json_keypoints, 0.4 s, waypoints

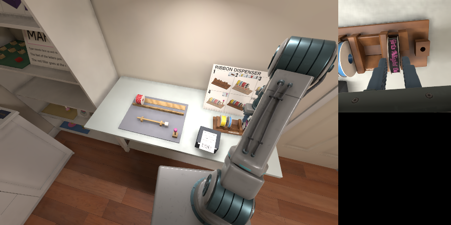R 488 -252 896, 0 0 -100, -9 -100 0, 24. Base. Camera -2 157 1568, 60 6 -80, 10 -99 0
{"arm": {"points": [488.8, -252.5, 1016.3, 490.4, -230.3, 896.4, 486.5, -273.7, 896.2]}, "base": [0.0, 0.0, 0.000]}

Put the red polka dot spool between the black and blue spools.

{"arm": {"points": [497.0, -207.5, 1064.2, 498.6, -186.3, 944.1, 494.6, -229.8, 944.3]}}
